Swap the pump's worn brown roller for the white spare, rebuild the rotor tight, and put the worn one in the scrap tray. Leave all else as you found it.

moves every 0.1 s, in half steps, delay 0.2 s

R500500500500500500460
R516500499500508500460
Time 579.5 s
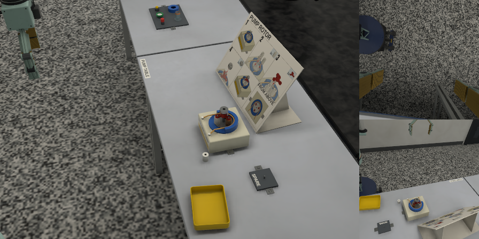C543 R367711555500600500478500597176e366547467

R543500495500522500460
R576502491500534500460
R603502488500538500460
R619502486500540500460
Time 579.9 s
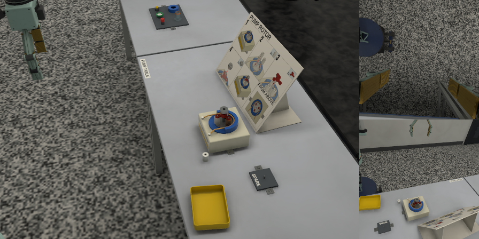C543 R375711554500600500492500600139e371547467

R624502486500542500460
R622504484499544498460
R622504484501546497500
R624502486501548497500
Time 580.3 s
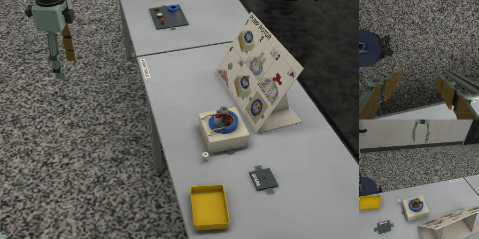C543 R397712551499600500518500598088e381547466

R624502486499548496500
R622504487499548496500
R621504485499550496500
R622502484499552496500
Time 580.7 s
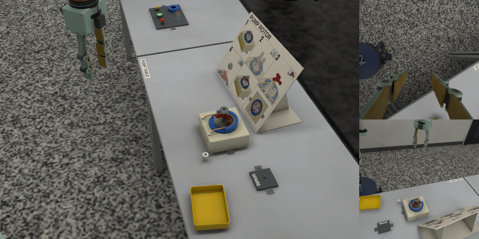C543 R423712548498600500551501586070e395548464

R624502486498552497500
R624504486498552497500
R624504486499552496500
R624504486501550494500
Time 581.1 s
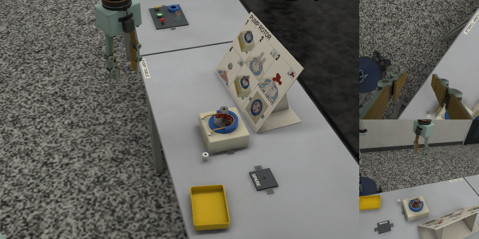C543 R452713544498600499582502557070e413553463

R624502486499550496500
R624502486501550497500
R622506487501550497500
R622506484499548496500
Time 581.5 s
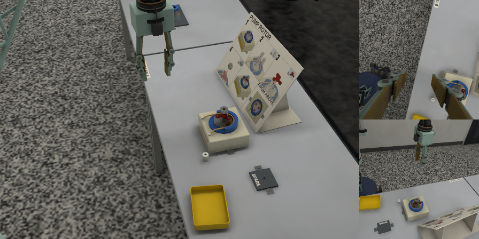C543 R474713541498600500596502527070e424557462

R622506487499548496500
R623508489501546494500
R624508486501544494500
R621510485499542496500
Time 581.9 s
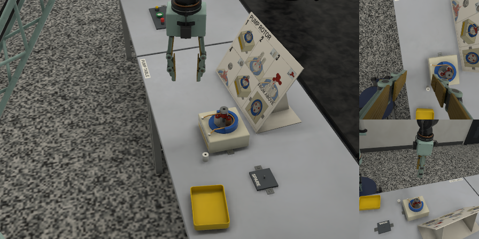C543 R503715537498600500599502488070e442566461

R615512487499540496500
R596510492501538494500
R573508494501536494500
R543504495499526496500
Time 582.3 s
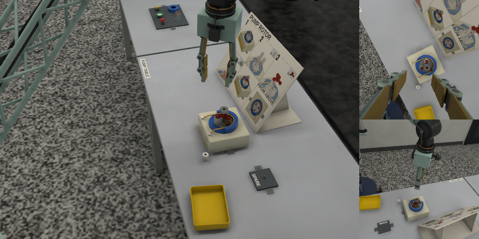C543 R527716534498600500591501459070e455576460

hold
R501502502
hold
hold
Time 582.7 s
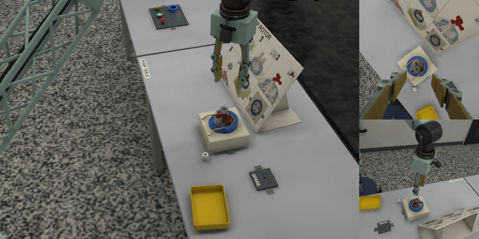C543 R532717533499600499586501448070e459579460

R499498503502500499500
R498504501502500499474
R496524501
R492550503
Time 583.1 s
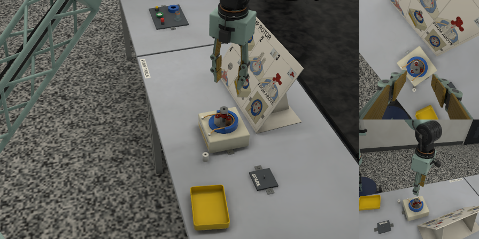C543 R532717534500600500586500448070e458578459

R489578502
R488594501
R491594501
R494582502
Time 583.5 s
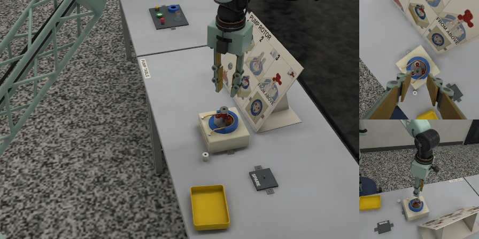C543 R530732534500600500586500449044e460584463

R498562501
R500544500
R500530500
R499520498
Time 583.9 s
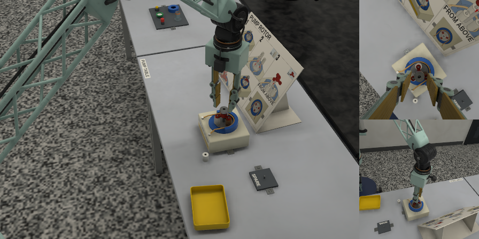C543 R529745534500600499586500449044e463590466

R500512500
R500504500
hold
hold
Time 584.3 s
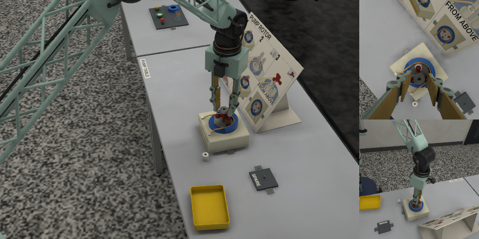C543 R529749534500600500586500449044e464593467

R500500500500500500460
R500500500500500500460
R500500500500500500460
R500500500500500500460
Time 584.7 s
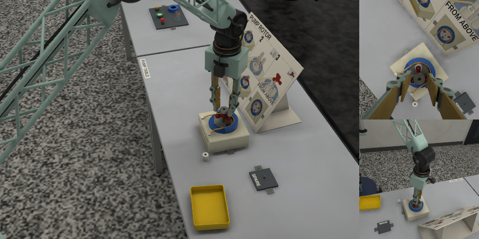C543 R529749534500600500586500449044e464593467

R500500500500500500470
hold
R500500500500492500500
R500500500500462500500
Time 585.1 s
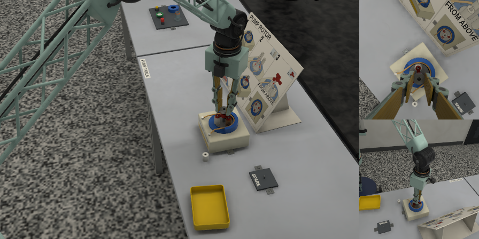C543 R530749534500600500586500449028e464592467

R500500500500432500500
R500500500500416500500
R500500500500414500500
R500500500500416500500
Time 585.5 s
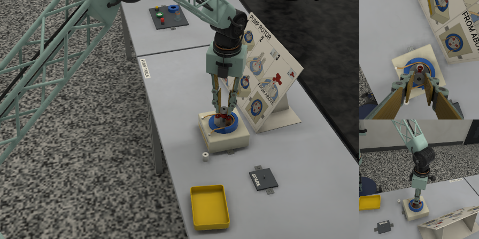C543 R529749534500600500598500479028e464592467

R499500498500416500500
R499500498500416500500
R500500500498416501500
R500500500498416501500
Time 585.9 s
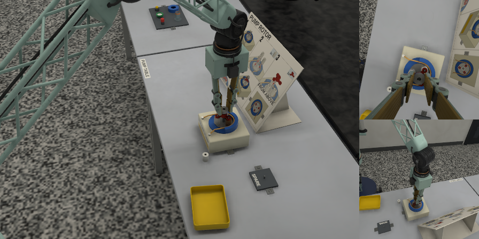C543 R529749534500600500588500547028e464592467

R500500500500416500500
R500500500500416500500
R500500500500416500500
R500500500500416500500
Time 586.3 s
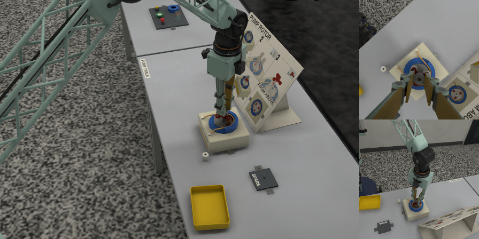C543 R529749534500600500551500586028e464593467

R500500500500416500500
R500500500500416500500
R500500500500416500500
R500500500500416500500
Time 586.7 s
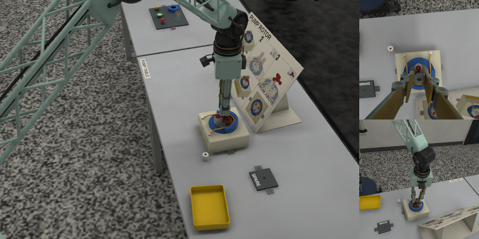C543 R529749534500600500492500600028e464593467

R500498500502416499500
R500498500500416500500
R500498500500416500500
R500498500500416500500
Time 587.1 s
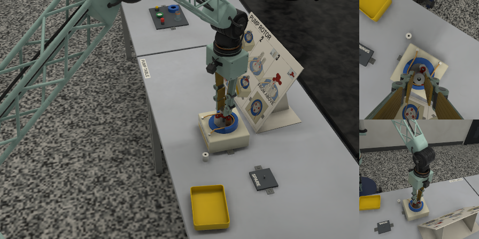C543 R529749534500600500435500576028e464593467

R500498500502416499500
R500496500500416500500
R500496500500416500500
R500496500500416500500
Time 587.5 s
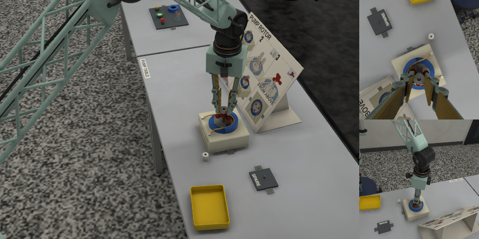C543 R529749534500600500401500517028e464593467

R498496501500416500500
R498496501500416500500
R498494501500416500500
R500494500500416500500
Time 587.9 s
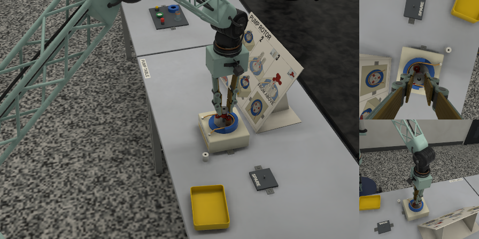C543 R530749534500600500407500464028e464593467

R500494500500416500500
R498494501500416500500
R498494501500416500500
R498492501500416500500
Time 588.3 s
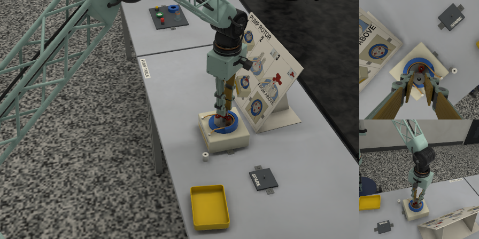C543 R530749534500600500452500412028e464592467

R498492501500430500500
R497492499500460500500
hold
hold
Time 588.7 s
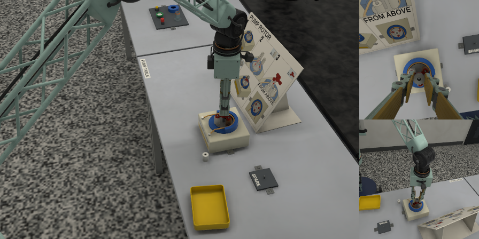C543 R530749534500600500497500400028e463592467

R497492499500502500513
hold
hold
R500498500
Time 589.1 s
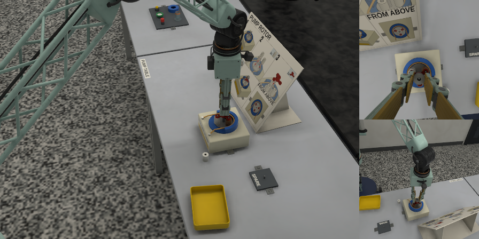C543 R529748534501600500499500400035e463592467

R502504499499502503500
R502502499501528502500
R500500500500562500500
R500500500500580500500
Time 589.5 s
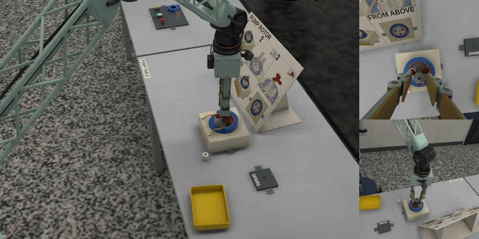C543 R529748534500600500491500400041e463592467

R500502500500584500500
R500502500500584500500
R498500501500584500500
R500500500500584500500
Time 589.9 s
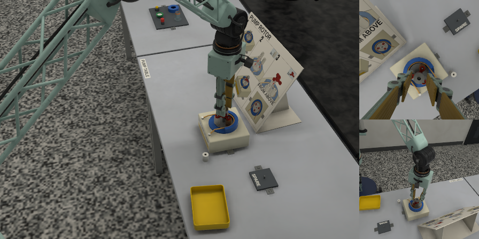C543 R529748534500600500442500418041e463592467

R502500499500584500500
R500502500500584500500
R500502500500584500500
R500500500500584500500
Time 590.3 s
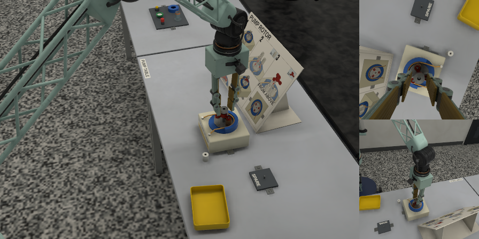C543 R529748534500600500403500475041e463592467

R500500500500584500500
R500500500500584500500
R500500500500582500500
R500500500500584500500
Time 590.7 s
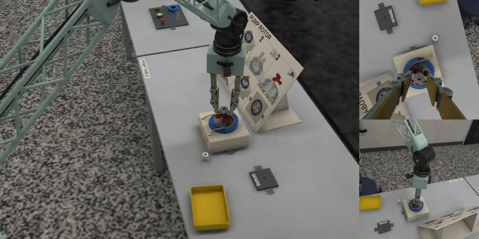C543 R529748534500600500404500528041e463592467

R500502500500584500500
R500502500500584500500
R500500500500582500500
R500500500500584500500
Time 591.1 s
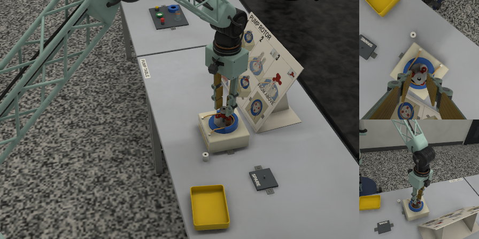C543 R529748534500600500438500579041e463592467

R500500500500584500500
R500500500500584500500
R500500500500582500500
R500500500500584500500
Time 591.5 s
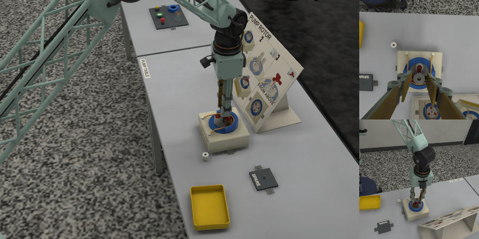C543 R529748534500600500503500600041e464592467

R500502500500584500500
R500500500500582500500
R500500500502582499500
R500500500502584499500
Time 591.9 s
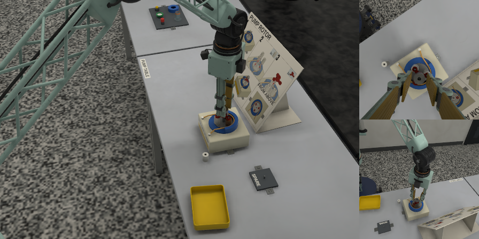C543 R529748534500600499560501580041e464593467

R500500500500584500500
R500502500500584500500
R500502500500584500500
R500500500500584500500
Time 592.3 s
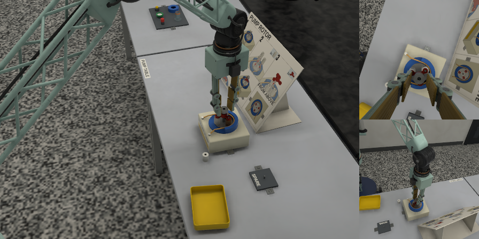C543 R530749534500600500593500538041e464592467

R500500500500582500500
R500502500500582500500
R500500500500578500500
R500500500500550500500
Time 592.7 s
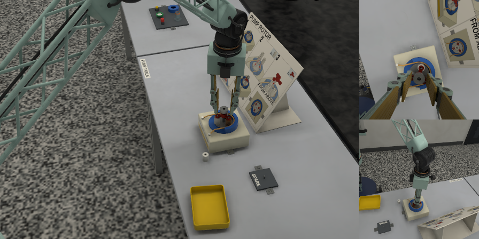C543 R529749534500600500595500470041e464593467

hold
hold
hold
R500500500500500500460
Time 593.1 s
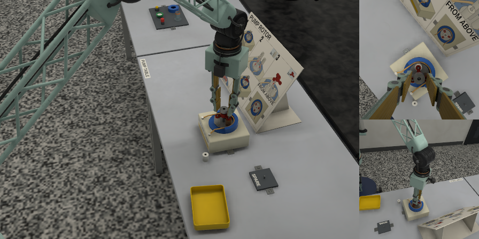C543 R529749534500600500586500449041e464593467

hold
hold
hold
hold
hold
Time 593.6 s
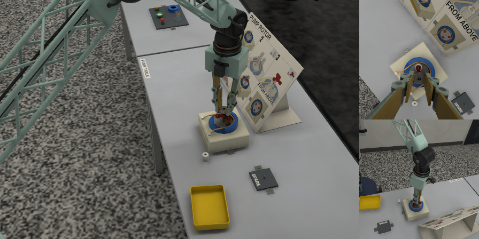C543 R529749534500600500586500449028e464592467

R500500500500494500500
R500500500500466500500
R500500500500434500500
R500500500500418500500
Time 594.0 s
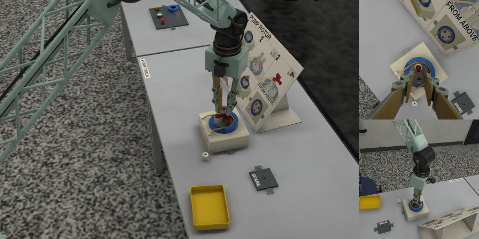C543 R529749534500600500588500453028e464592467

R500500500500416500500
R500500500500416500500
R500500500500416500500
R500500500500416500500
